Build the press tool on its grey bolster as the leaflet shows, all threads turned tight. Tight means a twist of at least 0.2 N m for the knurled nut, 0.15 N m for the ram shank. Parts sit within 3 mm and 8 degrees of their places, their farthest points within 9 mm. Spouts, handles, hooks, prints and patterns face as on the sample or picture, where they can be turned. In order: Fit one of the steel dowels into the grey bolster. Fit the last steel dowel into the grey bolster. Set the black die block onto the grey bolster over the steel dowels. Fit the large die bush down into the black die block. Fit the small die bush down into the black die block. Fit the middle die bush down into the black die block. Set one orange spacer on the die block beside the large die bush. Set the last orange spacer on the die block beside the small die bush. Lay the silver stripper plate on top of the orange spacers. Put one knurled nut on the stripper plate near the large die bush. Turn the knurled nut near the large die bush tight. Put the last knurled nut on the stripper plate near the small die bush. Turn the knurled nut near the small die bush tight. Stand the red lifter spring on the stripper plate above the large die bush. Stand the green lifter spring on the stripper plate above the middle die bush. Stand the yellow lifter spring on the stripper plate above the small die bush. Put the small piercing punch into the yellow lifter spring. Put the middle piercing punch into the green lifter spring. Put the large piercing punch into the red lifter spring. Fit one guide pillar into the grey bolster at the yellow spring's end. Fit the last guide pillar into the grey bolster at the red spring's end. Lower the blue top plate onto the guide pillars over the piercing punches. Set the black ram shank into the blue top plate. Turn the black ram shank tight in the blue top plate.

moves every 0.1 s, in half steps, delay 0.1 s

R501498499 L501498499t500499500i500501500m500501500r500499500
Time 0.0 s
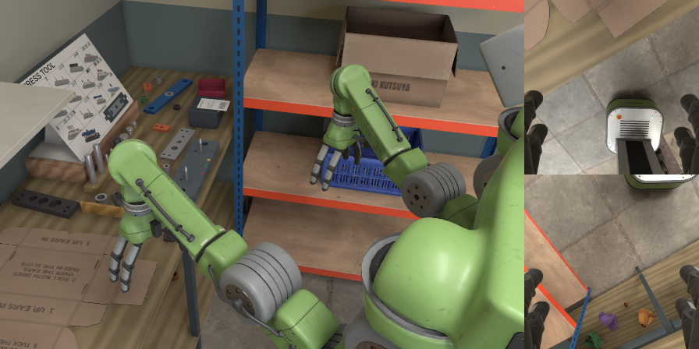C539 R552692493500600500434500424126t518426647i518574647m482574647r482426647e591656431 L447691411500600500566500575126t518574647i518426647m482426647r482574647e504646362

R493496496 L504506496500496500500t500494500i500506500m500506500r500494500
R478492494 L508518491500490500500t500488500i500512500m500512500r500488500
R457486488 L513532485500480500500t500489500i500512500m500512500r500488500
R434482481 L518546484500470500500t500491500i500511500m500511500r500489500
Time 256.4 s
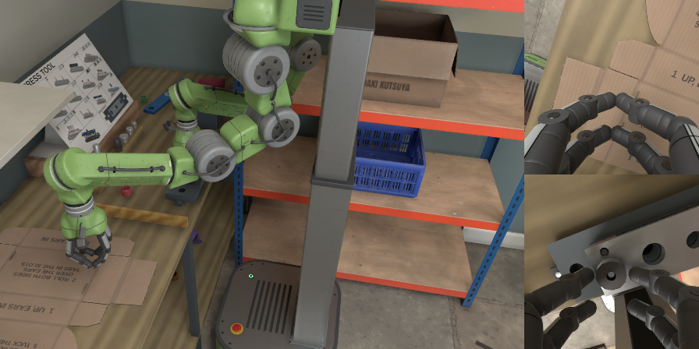C539 R449729541500600500548500588032t518476647i518524646m482524646r482476646e512689579 L408713432500600500403500476000t518510646i518497646m482494646r482507646e474666470

R502498499500508500500t500504499i500498500m500498500r500502500
R502498499500514500500t500506499i500492500m500492500r500508500
R500498500500522500500t500505500i500489500m500490500r500510500
R499500498500534500500t500499500i500496500m500496500r500505500
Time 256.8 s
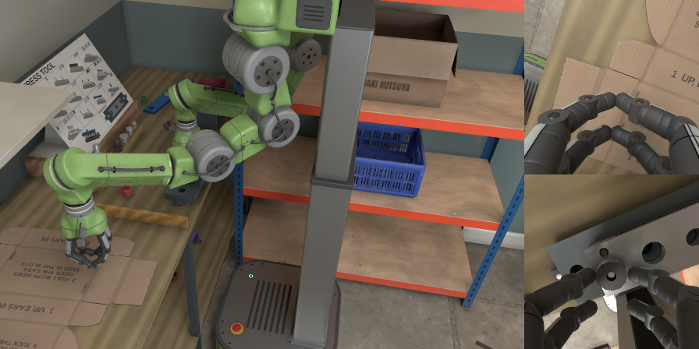C539 R449729541500600500553500585027t518479646i518522646m482522646r482478646e512689579 L408713432500600500403500476000t518510646i518497646m482494646r482507646e474666470

R495500494500564500500i500501500m500496500r500505500
R489500492500594500500t500509497i500489496m500491497r500508497
R486500494498608501500t500517494i500478491m500481491r500519491
R485498496498612501500t500523491i500469485m500474486r500525486
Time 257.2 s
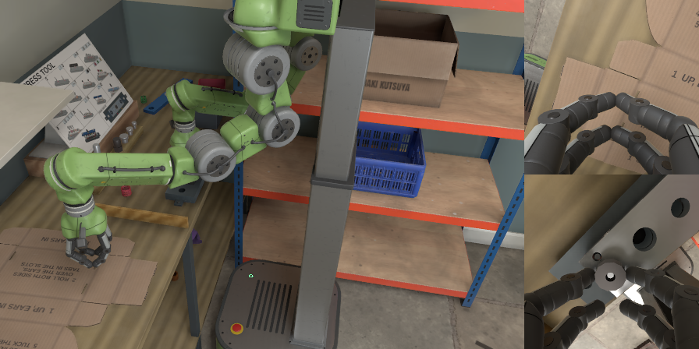C539 R447729539500600501585499553025t518479646i518520647m482514646r482487646e511687578 L408713432500600500403500476000t518510646i518497646m482494646r482507646e474666470

R487498500500612500500t501520492m500481490r500519490
R486498503500612500500t501521491i500469485
R486498507501612502500
R487498511501612502500e493492499
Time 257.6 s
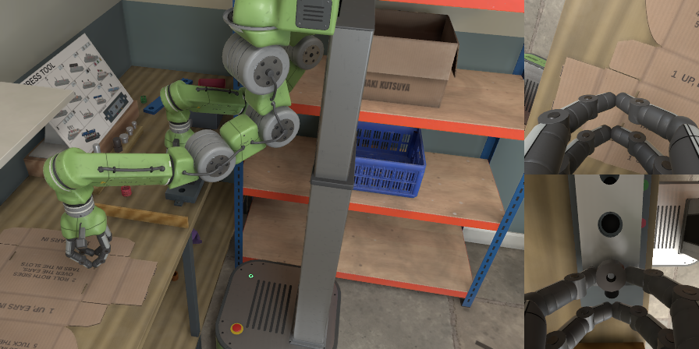C539 R444730539500600500597500474021t518482646i518519646m482505642r482495642e509683577 L408713432500600500403500476000t518510646i518497646m482494646r482507646e474666470

R489498514500612500500
R492498515498612501500
R495498518500612500500
R498498519500612500500
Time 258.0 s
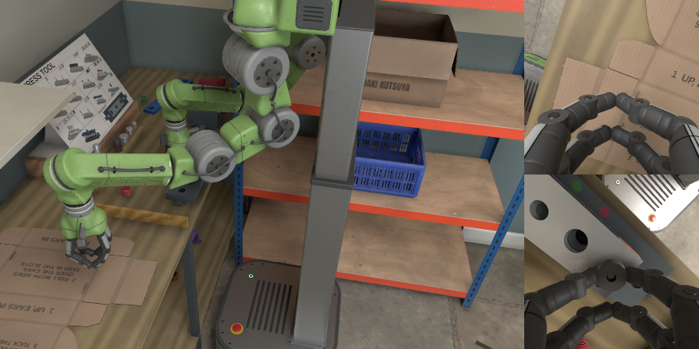C539 R441730542500600500537500407021t519482646i518519646m482505642r482495642e508679577 L408713432500600500403500476000t518510646i518497646m482494646r482507646e474666470

R503498519500612500500
R505498520500612500500
R509498518500610500500
R512498516500610500500e514490506
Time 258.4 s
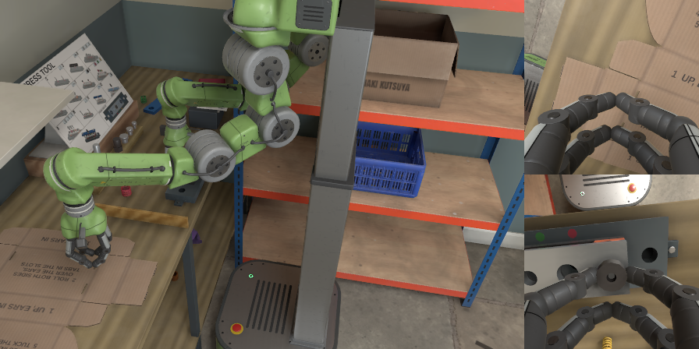C539 R440730545500600500466500406021t519482646i518519646m482505642r482495642e509677578 L408713432500600500403500476000t518510646i518497646m482494646r482507646e474666470

R516498514500612500500
R517498512500612500500
R520498508500612500500
R520498504500612500500
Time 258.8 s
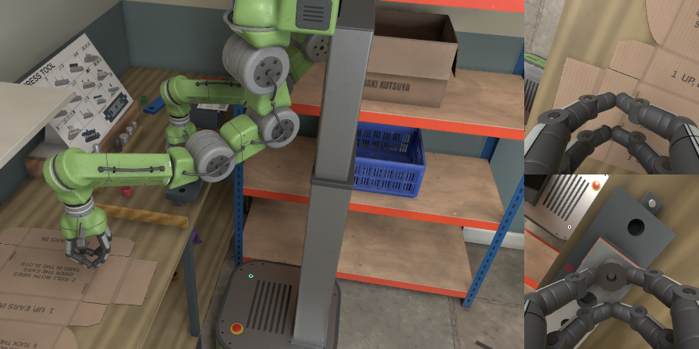C539 R443730548500600500404500471021t519482646i518519646m482505642r482495642e514673580 L408713432500600500403500476000t518510646i518497646m482494646r482507646e474666470

R520500499500612500500
R519498497500610500500e512488507
R517498494500612500500e512498505
R515500490500612500500e508500503
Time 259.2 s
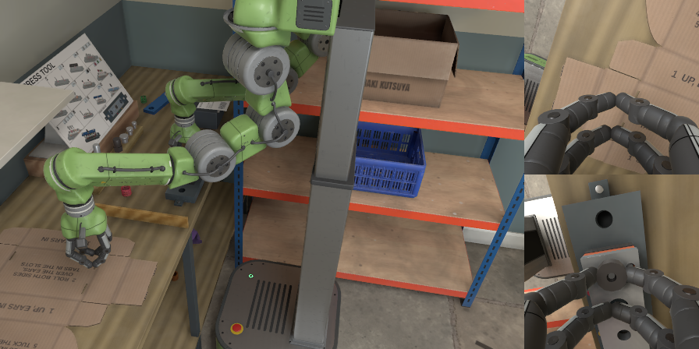C539 R447730547500600500414500551021t519482646i518519646m482505642r482495642e516670581 L408713432500600500403500476000t518510646i518497646m482494646r482507646e474666470

R514498488498612501500e505500502
R512498488498606501500e503500501
R507498492500566500500
R504498498500524500500t499520491i501469485
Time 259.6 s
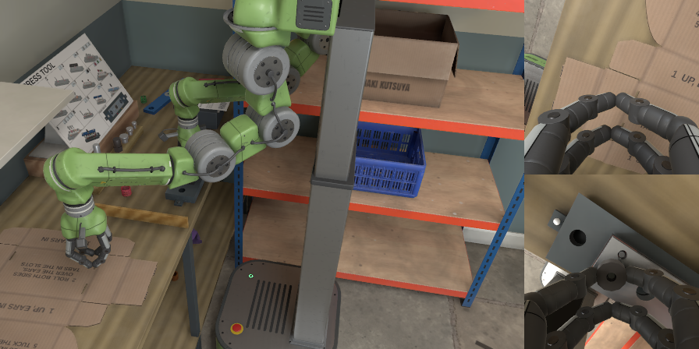C539 R449730545500600500467500594021t519482646i518519646m482505642r482495642e517670582 L408713432500600500403500476000t518510646i518497646m482494646r482507646e474666470

Ri501469485
Ri501469486
Rt500516494i501476490m500487494r500513494
R504498503500494500500t500505498i500492497m500495498r500505498
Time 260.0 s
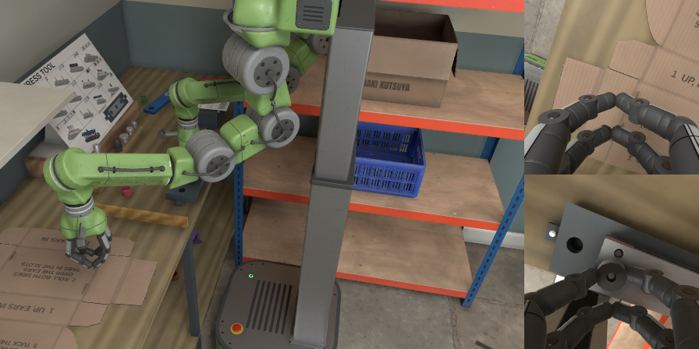C539 R449730544500600500477500597021t518482646i518519646m482505642r482495642e517670581 L408713432500600500403500476000t518510646i518497646m482494646r482507646e474666470

R503498505500486500500t500499500i500501500m500501500r500499500
R503500505500476500500t500499500i500501500
R501500506500464500500t500499500i500501500m500502500r500498500
R496500511500436500500t500498500i500502500m500502500r500498500
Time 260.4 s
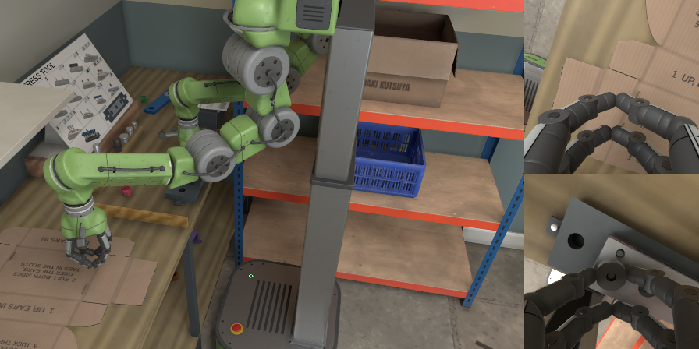C539 R449730545500600500465500594026t518479647i518521647m482507643r482493643e517670582 L408713432500600500403500476000t518510646i518497646m482494646r482507646e474666470

R494498514500408500500t500496500i500504500m500507501r500493501
R491498513500392500500t500495499i500504499m500512502r500488502
R487498511500390500500t500497500i500502500m500512503r500488503
R486500507500388500500t500501500m500510502r500491502
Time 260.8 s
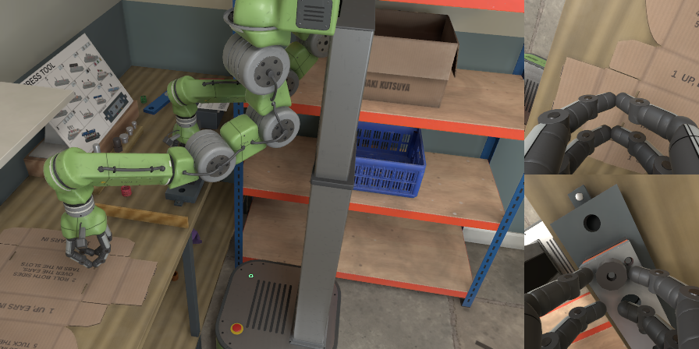C539 R447730547500600500414500551034t518475646i518525646m482515644r482484644e516672581 L408713432500600500403500476000t518510646i518497646m482494646r482507646e474666470

R485500505500390500500m500506502r500494502
R485498501498390501500i500499500
R486498498498388501500
R486498494500388500500m500501500r500499500
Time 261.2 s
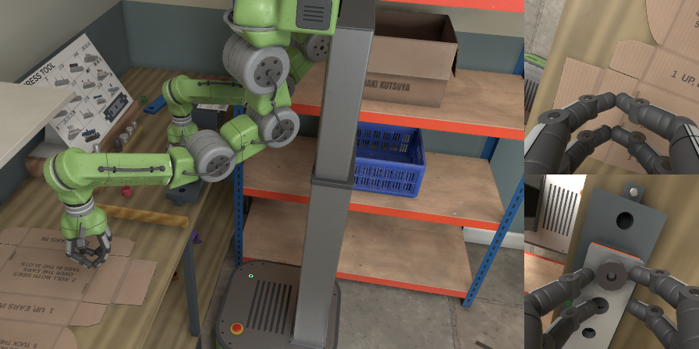C539 R444730548500600500404500472032t518476646i518525647m482523647r482477647e514675580 L408713432500600500403500476000t518510646i518497646m482494646r482507646e474666470

R487500491501390502500
R490500489501390502500
R496500487500390500500
R497498484500388500500
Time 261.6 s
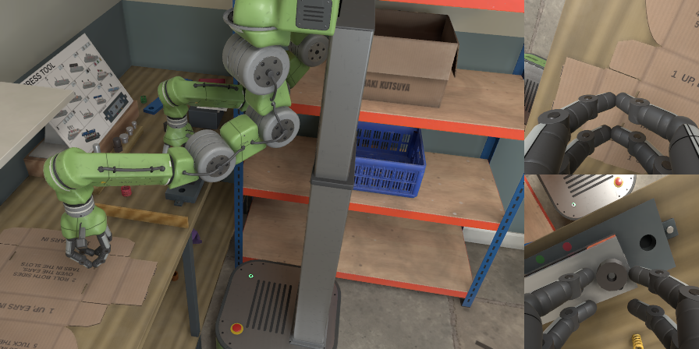C539 R441730545500600500455500411032t518476646i518524647m482524646r482476646e510678578 L408713432500600500403500476000t518510646i518497646m482494646r482507646e474666470

R499498485500388500500
R504498485500390500500
R508500485500390500500
R511500486500390500500
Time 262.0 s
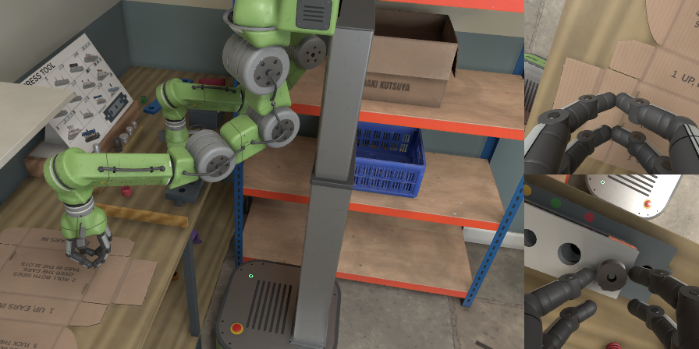C539 R441730541500600500544500410032t518476646i518524647m482524646r482476646e508681577 L408713432500600500403500476000t518510646i518497646m482494646r482507646e474666470

R512498488500390500500
R515498490500390500500
R519500493500390500500
R519500497500390500500
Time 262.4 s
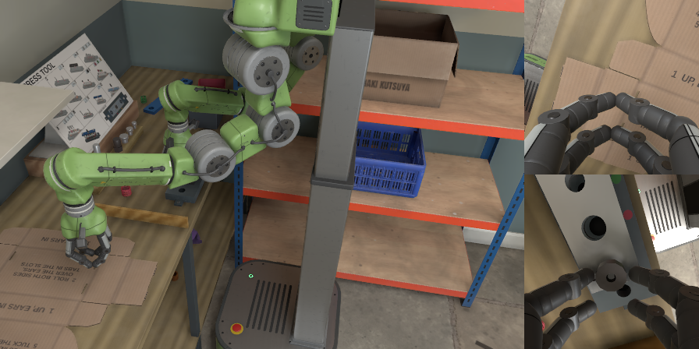C539 R444730539500600500596500470032t518476646i518524647m482524646r482476646e509684577 L408713432500600500403500476000t518510646i518497646m482494646r482507646e474666470

R519498502500390500500
R520498504500388500500
R519500506500390500500
R516500510500390500500
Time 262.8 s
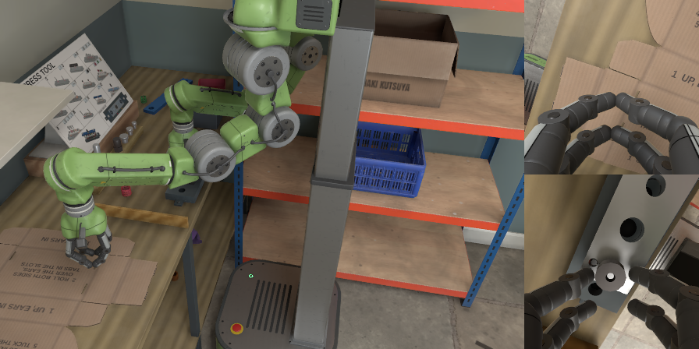C539 R447730539500600500591500541032t518476646i518524647m482524646r482476646e510686578 L408713432500600500403500476000t518510646i518497646m482494646r482507646e474666470

R513500514500396500500
R509500509500434500500
hold
hold
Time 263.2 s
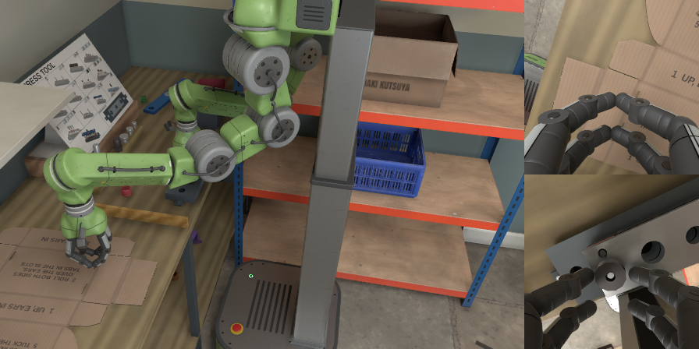C539 R449730541500600500553500585032t518476646i518524647m482524646r482476646e512689579 L408713432500600500403500476000t518510646i518497646m482494646r482507646e474666470

R501498502500500500500
hold
R503500501500502500500t500502500i500497500m500497500r500502500
R503500501500508500500t500508500i500491500m500492500r500508500
R502498499500514500500t500507500i500494500m500494500r500506500
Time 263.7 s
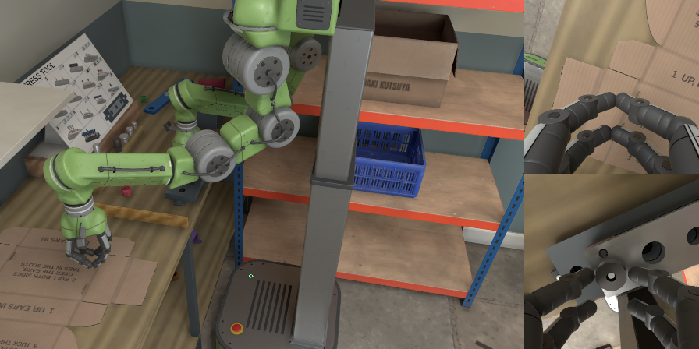C539 R449730541500600500553500584029t518478646i518523647m482522646r482477646e512688579 L408713432500600500403500476000t518510646i518497646m482494646r482507646e474666470

R500498500500522500500t500506498i500490497m500491497r500510497
R499500498500534500500t500514493i500479490m500481491r500519491
R494500496500564500500t500523489i500468483m500471484r500529484
R490498494500594500500t501523489i500468483
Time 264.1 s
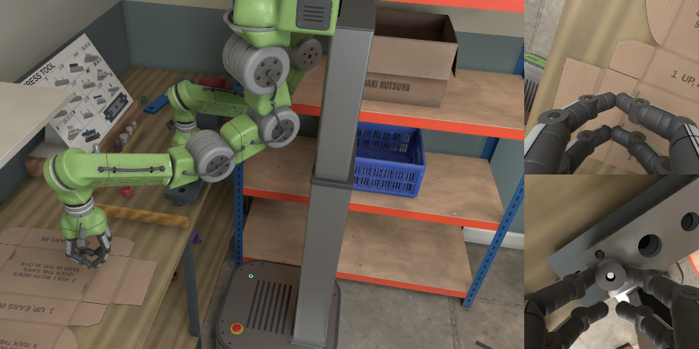C539 R448730540500600500571500571021t518481646i518518646m482507641r482493641e512688579 L408713432500600500403500476000t518510646i518497646m482494646r482507646e474666470

R487498495500608500500t501525489i500466483m500481490r500519490
R485498496501610502500
R485498501501610502500
R485498505498610501500
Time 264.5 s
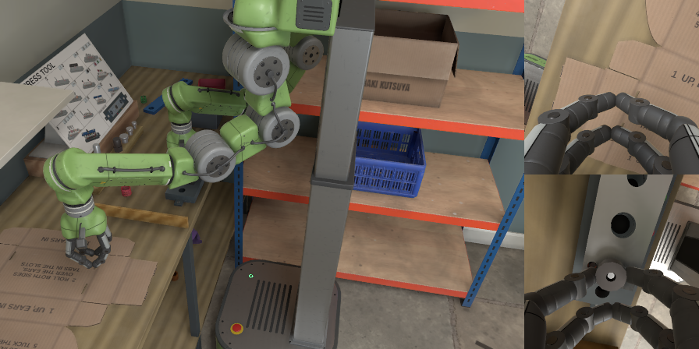C539 R444730538500600501600500490020t519482646i518518646m482505641r482495641e509684577 L408713432500600500403500476000t518510646i518497646m482494646r482507646e474666470

R487498509498612501500
R488498512500612500500e495490498
R492498515500612500500e496494500
R495498516500610500500
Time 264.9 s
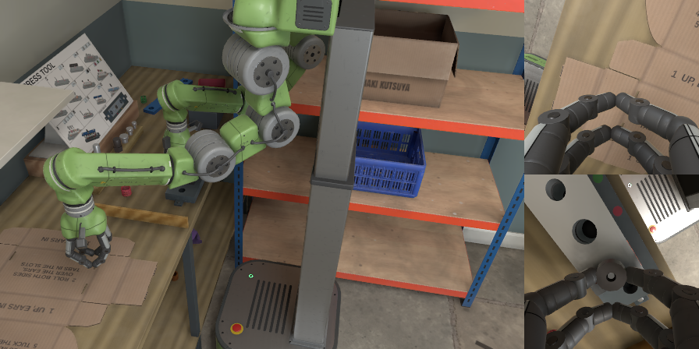C539 R441730540500600500568500427020t519482646i518518646m482505641r482495641e508681577 L408713432500600500403500476000t518510646i518497646m482494646r482507646e474666470

R497498517500610500500
R501498520500610500500
R505498520500610500500
R507498519500612500500
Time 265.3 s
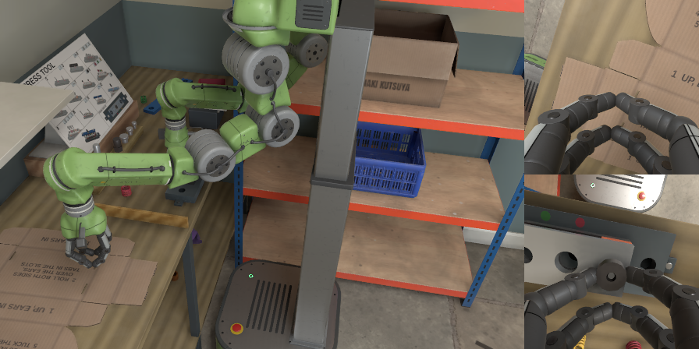C539 R440730543500600500494500400020t519482646i518518646m482505641r482495641e509679577 L408713432500600500403500476000t518510646i518497646m482494646r482507646e474666470

R511498517500612500500
R514498515500610500500
R517498512500610500500
R518498509500610500500
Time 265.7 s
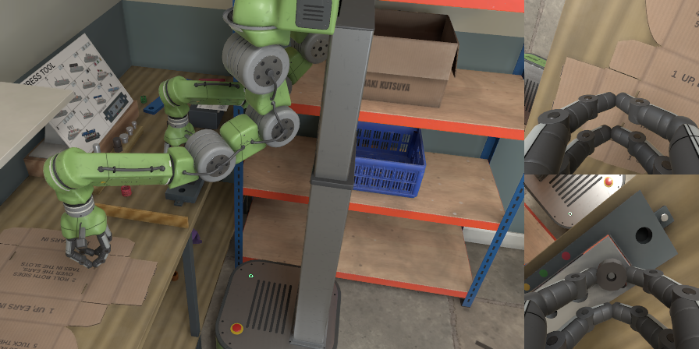C539 R442730547500600500417500445020t519482646i518518646m482505641r482495641e512674579 L408713432500600500403500476000t518510646i518497646m482494646r482507646e474666470

R519498506500612500500
R520498504500610500500e514490506
R520498499500610500500
R520498495498612501500
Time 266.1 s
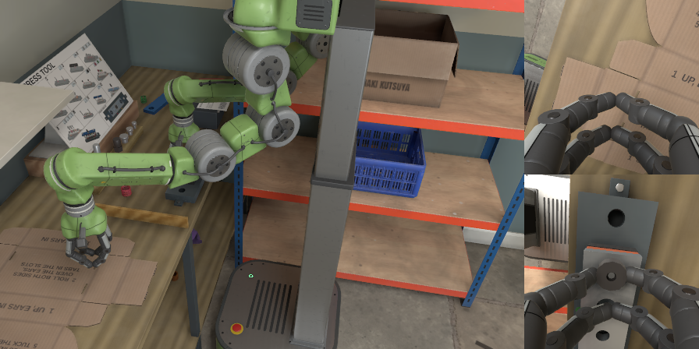C539 R445730548500600501401500512020t518482646i518518646m482505641r482495641e515672580 L408713432500600500403500476000t518510646i518497646m482494646r482507646e474666470

R516498492498612501500e509492505
R516498492500606500500e505502502
R512498492500582500500e503508501
R497500504500470500500e497498499
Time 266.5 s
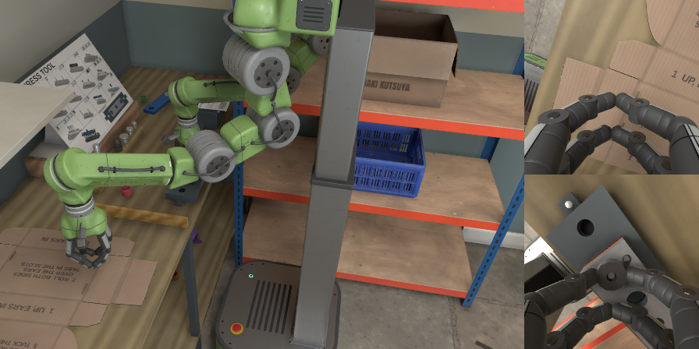C539 R449730546500600501442499581021t517482646i518519647m482505641r482495641e517670582 L408713432500600500403500476000t518510646i518497646m482494646r482507646e474666470

Ri501464481
hold
hold
hold
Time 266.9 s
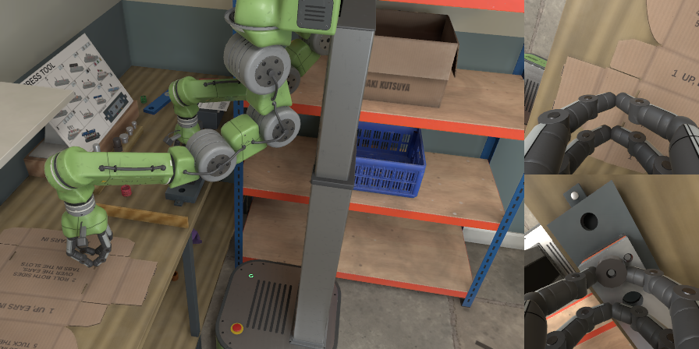C539 R448730547500600501423499564021t519482646i518519647m482505641r482495641e517670581 L408713433500600500403500476000t518510646i518497646m482494646r482507646e474666470

R499498494498516501500e500508500
R501498493496534502500
R502498490498542501500
R499498489498540501500
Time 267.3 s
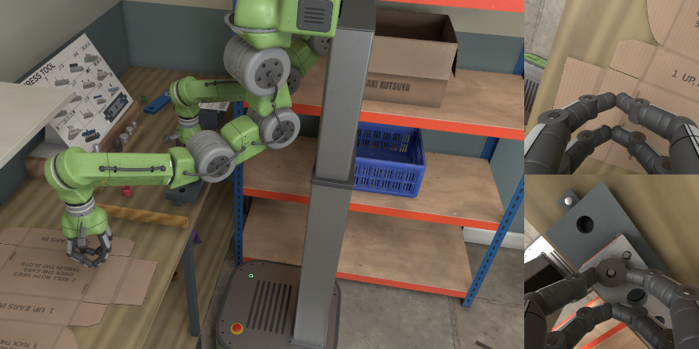C539 R449730547500600500435500576020t518483646i518518646m482505641r482495641e517671582 L408713433500600500403500476000t518510646i518497646m482494646r482507646e474666470

R498498492498526501500
R495498494
hold
hold
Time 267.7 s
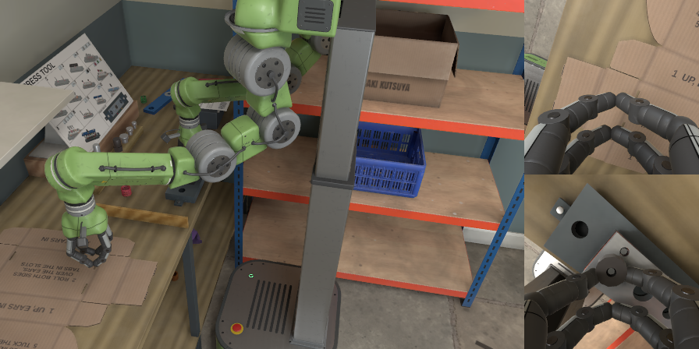C539 R450730546500600500447500585019t518483646i518518646m482505641r482495641e518669582 L409713432500600500403500476000t518510646i518497646m482494646r482507646e474666470

Rt500487500i500507500
Rt500488499i500506499m500481489
Rt500488498
Rt500493499i500506498
Rt500501501i500505500
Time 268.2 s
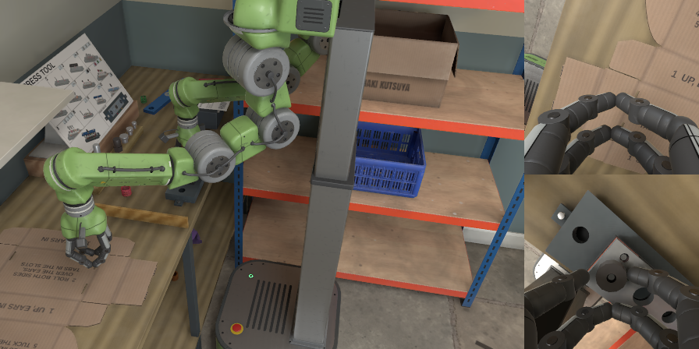C539 R448730545500600499447500585037t518470644i518524645m482505641r482495641e517669582 L408713432500600500403500476000t518510646i518497646m482494646r482507646e474666470

Ri500503501
Rt501504502
Ri500499501
hold
